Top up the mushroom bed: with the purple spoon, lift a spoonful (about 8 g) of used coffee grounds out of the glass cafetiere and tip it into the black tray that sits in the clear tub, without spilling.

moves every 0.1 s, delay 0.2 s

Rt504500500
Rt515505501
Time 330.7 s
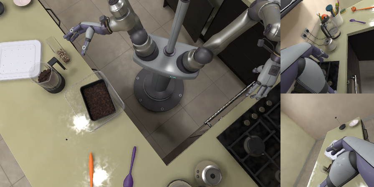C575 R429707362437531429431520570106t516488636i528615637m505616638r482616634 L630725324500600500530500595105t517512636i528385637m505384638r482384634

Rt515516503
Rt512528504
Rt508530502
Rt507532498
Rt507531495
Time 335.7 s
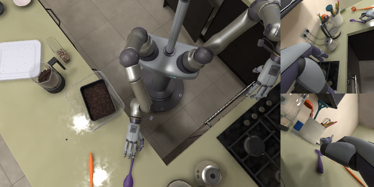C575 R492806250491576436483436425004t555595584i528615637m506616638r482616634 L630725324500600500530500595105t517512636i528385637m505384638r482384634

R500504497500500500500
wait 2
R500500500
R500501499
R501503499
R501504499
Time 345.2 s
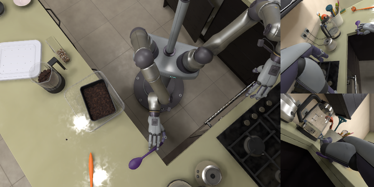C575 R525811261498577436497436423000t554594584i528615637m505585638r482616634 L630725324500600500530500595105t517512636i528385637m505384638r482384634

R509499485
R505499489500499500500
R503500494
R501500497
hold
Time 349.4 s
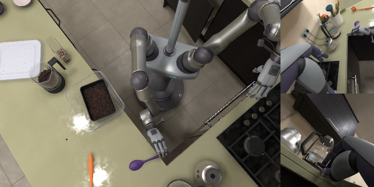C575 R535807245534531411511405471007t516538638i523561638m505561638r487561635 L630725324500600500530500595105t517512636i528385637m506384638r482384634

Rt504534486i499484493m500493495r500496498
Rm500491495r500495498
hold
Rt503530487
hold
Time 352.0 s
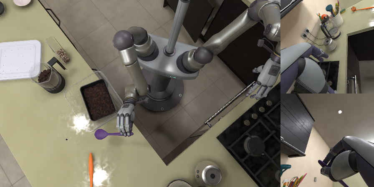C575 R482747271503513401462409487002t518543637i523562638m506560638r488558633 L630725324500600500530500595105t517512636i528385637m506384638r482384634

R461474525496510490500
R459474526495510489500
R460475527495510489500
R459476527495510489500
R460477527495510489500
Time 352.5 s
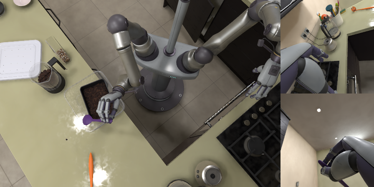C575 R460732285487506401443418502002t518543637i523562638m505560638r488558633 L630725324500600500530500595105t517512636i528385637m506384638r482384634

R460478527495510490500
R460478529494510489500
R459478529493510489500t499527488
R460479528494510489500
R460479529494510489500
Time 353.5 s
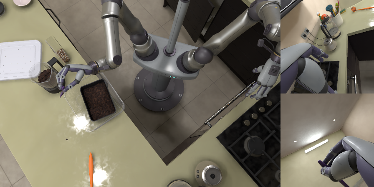C575 R415709316454496411423453542002t517542637i523562638m505560638r488558633 L630725324500600500530500595105t517512636i528385637m506384638r482384634

R461484533492508489500
R460484534491508489500
R462486534492509490500
R461488536492509490500
R462491536491509490500
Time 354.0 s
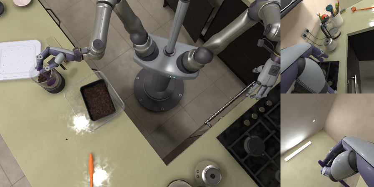C575 R392700334440493420423477560002t517542637i523562638m505561638r488559633 L630725324500600500530500595105t517512636i528385637m506384638r482384634

R462493536491509489500
R463495537492509490500
R464497537492509490500
R464500537491509490500t498527488i498479490r500497499
R469503533492509492500
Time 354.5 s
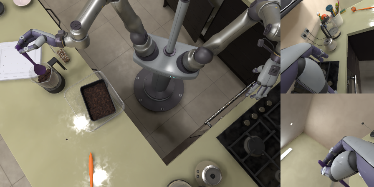C575 R371697354427494432432502573002t517542637i523562638m506561638r488559633 L630725324500600500530500595105t517512636i528385637m506384638r482384634

R475507528494507494500
R482509520495505495500
R487509515496504497500i498481491r500495498
R494509508
R498507504500501499500
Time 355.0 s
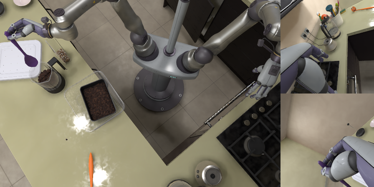C575 R358700368419495441442518579003t516542637i523561638m505561638r487560634 L630725324500600500530500595105t517512636i528385637m505384638r482384634

hold
R500501499
hold
hold
R501503499
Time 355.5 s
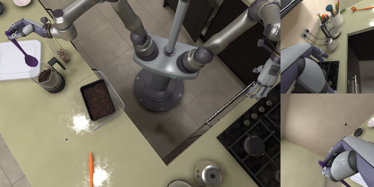C575 R357702369419496442442518580003t516542637i523562638m505561638r487560634 L630725324500600500530500595105t517512636i528385637m505384638r482384634

R501508498500501499500
R501514497500502498500
R501521495501503497500
R501526494501503497500
R501530494501502498500
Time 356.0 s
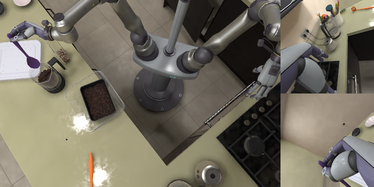C575 R358708368417498444445520581003t516542637i523562638m505561638r487560634 L630725324500600500530500595105t517512636i528385637m506384638r482384634

R502532495
R502532495501501499500
R501531497500501499500
R501529498
R501527499498500499500
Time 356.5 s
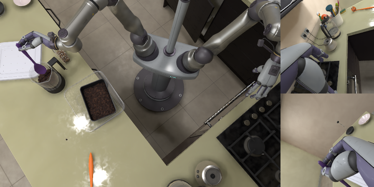C575 R359725366416501446448520583003t516542637i523562638m505561638r487560634 L630725324500600500530500595105t517512636i528385637m505384638r482384634

R501525498498500498500
R500521499497500498500
R500520499496500498500
R500519500496500497500
R500516500496500497500
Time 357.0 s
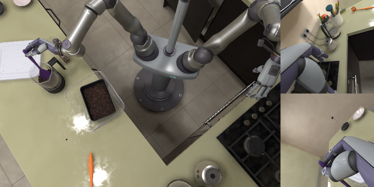C575 R359738365416500446448525582003t516542637i523561638m506561638r487560634 L630725324500600500530500595105t517512636i528385637m505384638r482384634

R500512500495500497500t499526489m500491495r500494497
R500509499494500497500
R500507500494500496500
R501506500494500496500
R500503500493500496500
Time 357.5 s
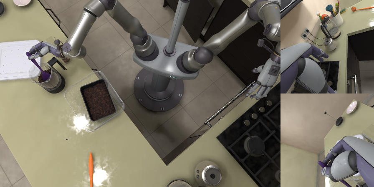C575 R359745365416500446450536579003t516542637i523561638m506561638r487560634 L630725324500600500530500595105t517512636i528385637m505384638r482384634

R500504500493500496500
R500503501493500496500
R500502501493500496500
R499501502493500496500
R499502502493500496500t502527489i499483493
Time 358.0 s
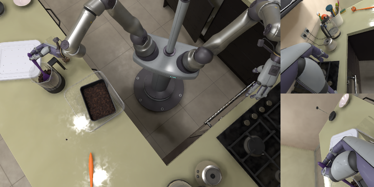C575 R359746365415499447453549574003t515541637i523560637m505561638r487562634 L630725324500600500530500595105t517512636i528385637m505384638r482384634

R499502503493500496500
R498502503492500497500
R498501504492500497500
R499500505493501496500
R500499506493502496500
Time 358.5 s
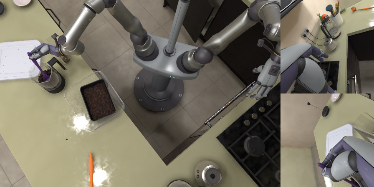C575 R358747367415498447457561567003t515541637i523559637m505561638r487562634 L630725324500600500530500595105t517512636i528385637m506384638r482384634

R501499506493504497500
R502499507493506497500
R503499508493507497500t503528488i499485493r501491496
R505499509493509497500
R506499509493510498500
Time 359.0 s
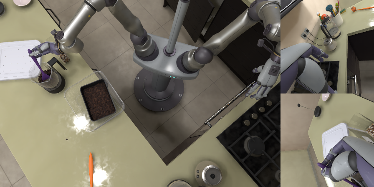C575 R359747371411497455466571562003t515541637i523559637m505561638r487562634 L630725324500600500530500595105t517512636i528385637m505384638r482384634

R507499508493510498500
R509500509493511498500
R511500508493512499500
R511501507493512499500
R511502507492512499500
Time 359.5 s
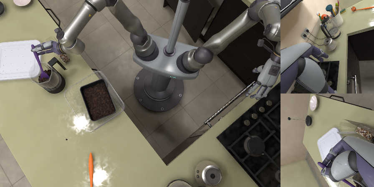C575 R363746377403495474481579558003t515541637i523560637m506561638r487561634 L630725324500600500530500595105t517512636i528385637m506384638r482384634

R512502507492513500500
R513502506493512500500t503528489i499484493r500493497
R513503505493512500500
R512503505493511500500
R510503503494509501500
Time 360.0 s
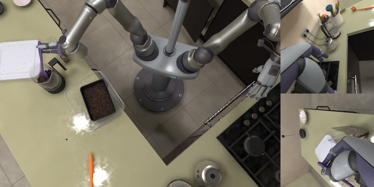C575 R369747381400494498494587550003t516541637i523560638m505561637r487560634 L630725324500600500530500595105t517512636i528385637m505384638r482384634

R507501502495506501500
R504501500497504500500
R503500500
hold
hold
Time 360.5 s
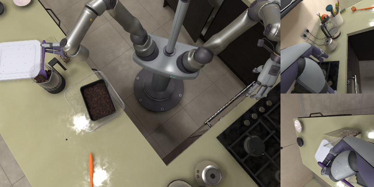C575 R373748383401494509498590544003t516541637i523560638m505561637r487560633 L630725324500600500530500595105t517512636i528385637m505384638r482384634

R499500500
hold
hold
hold
hold
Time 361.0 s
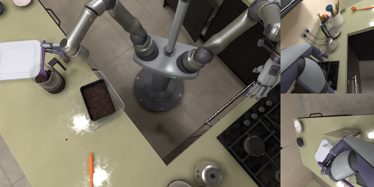C575 R373748383401494509498590544003t516541637i523560638m505561637r487560633 L630725324500600500530500595105t517512636i528385637m505384638r482384634

Rt504528488
hold
hold
hold
hold
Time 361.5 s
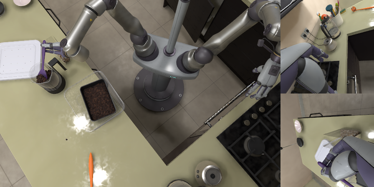C575 R373748383401494509498590544003t516541637i523560638m505560637r487560633 L630725324500600500530500595105t517512636i528385637m505384638r482384634

hold
hold
hold
hold
hold
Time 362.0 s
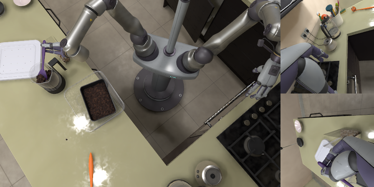C575 R373748383401494509498590544003t516541637i523560638m505560637r487560633 L630725324500600500530500595105t517512636i528385637m505384638r482384634

hold
hold
hold
hold
hold
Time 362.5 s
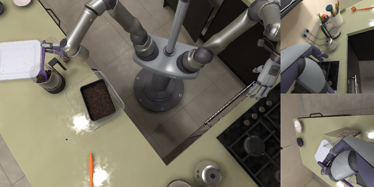C575 R373748383401494509498590544003t516541637i523560638m505560637r487560633 L630725324500600500530500595105t517512636i528385637m506384638r482384634

hold
hold
hold
hold
hold
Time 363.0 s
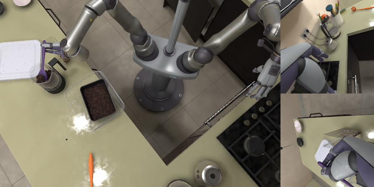C575 R373748383401494509498590544003t516541637i523560638m505560637r487560633 L630725324500600500530500595105t517512636i528385637m506384638r482384634

hold
hold
hold
hold
hold
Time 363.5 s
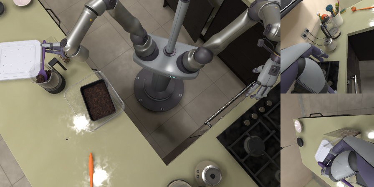C575 R373748383401494509498590544003t516541637i523560638m505560637r487560633 L630725324500600500530500595105t517512636i528385637m505384638r482384634

hold
hold
hold
hold
hold
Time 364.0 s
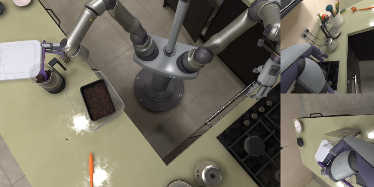C575 R373748383401494509498590544003t516541637i523560638m506560637r487560633 L630725324500600500530500595105t517512636i528385637m505384638r482384634

hold
hold
hold
hold
hold
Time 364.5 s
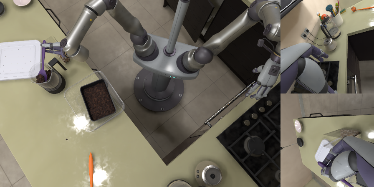C575 R373748383401494509498590544003t516541637i523560638m506560637r487560633 L630725324500600500530500595105t517512636i528385637m506384638r482384634

hold
hold
hold
R502501500499502500500
R505502500499504501500
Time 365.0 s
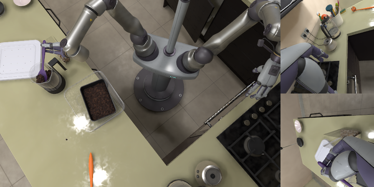C575 R373748383401494509498590544002t516541637i523560638m506560637r487560633 L630725324500600500530500595105t517512636i528385637m506384638r482384634

R508502500498506501500
R510503501497507501500
R511503502497508501500
R511502503498508500500
R509500504499506500500
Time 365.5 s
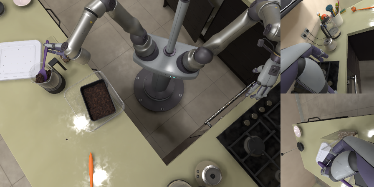C575 R378750384402493520502591541002t517541637i523560638m505560637r487559633 L630725324500600500530500595105t517512636i528385637m505384638r482384634

R508499504498505501500
R509500504498505501500
R510500505497505501500
R510501505496505501500
R509502505495505502500i499483492m500493496
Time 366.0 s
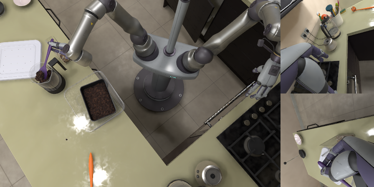C575 R383750387405493530505593537002t517541637i523560638m506560637r488559633 L630725324500600500530500595105t517512636i528385637m506384638r482384634

R508502505495505503500
R507502505494503503500
R505502504493501503500
R503501504492501503500
R501499503492501503500
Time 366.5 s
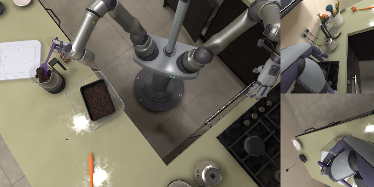C575 R387751390407492537503596527002t517541637i523560637m506560637r487559633 L630725324500600500530500595105t517512636i528385637m505384638r482384634

R500497501492500503500
R500496500492499503500
R500496500492500504500
R499496500492500504500
R499496499492500504500
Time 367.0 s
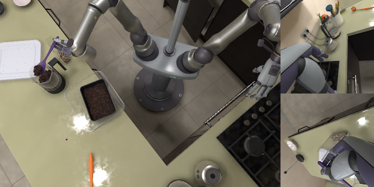C575 R387749390408492539497599513002t517541637i523560637m505560637r488559633 L630725324500600500530500595105t517512636i528385637m506384638r482384634

R500496499493500503500
R500497498494500502500
R499497499496499502500
R499498499498500502500
R500499500499500501500
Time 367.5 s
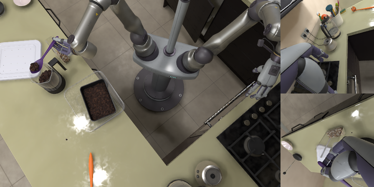C575 R387747390408492539492600501002t517541637i523560637m506560637r488559633 L630725324500600500530500595105t517512636i528385637m506384638r482384634

hold
hold
hold
hold
hold
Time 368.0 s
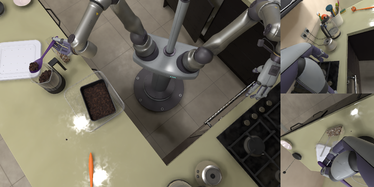C575 R387747390409491540491600500002t517541637i523560637m506560637r488559633 L630725324500600500530500595105t517512636i528385637m506384638r482384634

hold
R501500500
R502500500499498500500
R503499500499497500500
R504499500500496500500
R505499499500494499500
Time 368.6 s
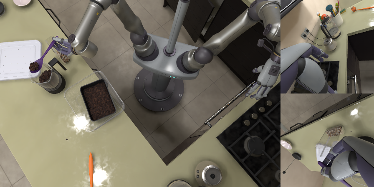C575 R388747390408492538491600499002t517541637i523560637m505560637r488559633 L630725324500600500530500595105t517512636i528385637m505384638r482384634

R507498499499492499500
R508498498499490499500
R508498497499489499500
R508498497499489499500
R508498496499489499500
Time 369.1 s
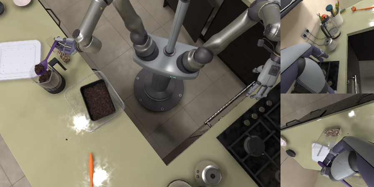C575 R391747388403493524493600498002t517541637i523560637m505560637r488559633 L630725324500600500530500595105t517512636i528385637m505384638r482384634

R508498495499489499500
R509498494499489499500
R509499493499489499500
R508500492500488500500
R507501492500489500500
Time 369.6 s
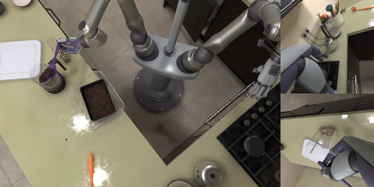C575 R395746385400495504495600495002t517541637i523560637m505560637r488559633 L630725324500600500530500595105t517512636i528385637m506384638r482384634

R507503491500489499500
R507505489500488499500
R508508489500488500500
R508509488500489500500
R508510487501489500500
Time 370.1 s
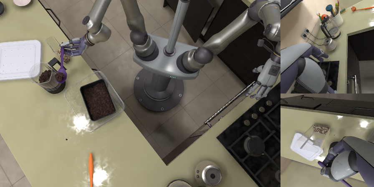C575 R399748379402496482497600494002t517541637i523560637m506560637r488559633 L630725324500600500530500595105t517512636i528385637m505384638r482384634

R507511486501488500500t502528488m500494497r500496498
R507512485501488500500
R508512484501489500500
R508511484501489501500
R508511484501489501500
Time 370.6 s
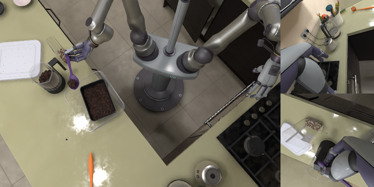C575 R404753370408496462498600495002t517541637i523560637m506560637r487560633 L630725324500600500530500595105t517512636i528385637m506384638r482384634

R508511484502490501500
R507510486504491501500
R505508489505492502500
R503507492506494504500
R502506494508496505500
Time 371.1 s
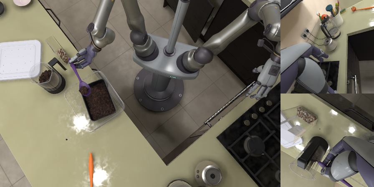C575 R408759361416496445496600500002t517541637i523560637m506560637r487560633 L630725324500600500530500595105t517512636i528385637m505384638r482384634

R501504497509498506500
R501502498510499507500
R501501499511500508500
R501500499512500508500
R502499497512500508500
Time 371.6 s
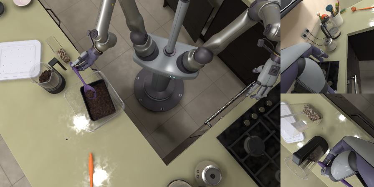C575 R409762359420497440484597516002t516541637i523560637m505560637r487560633 L630725324500600500530500595105t517512636i528385637m506384638r482384634

R503497496512500509500
R504495495513501510500
R504494493513501509500
R505492491513500509500
R507489491513500510500
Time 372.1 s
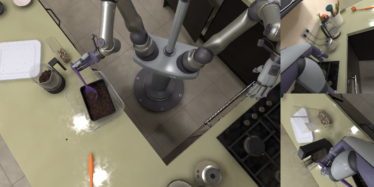C575 R411760357421498439468587539002t516541637i523560637m506560637r487560633 L630725324500600500530500595105t517512636i528385637m506384638r482384634

R508487489513500510500
R508485487512500509500
R510483486513500509500
R511482485513500510500
R510484485512500509500
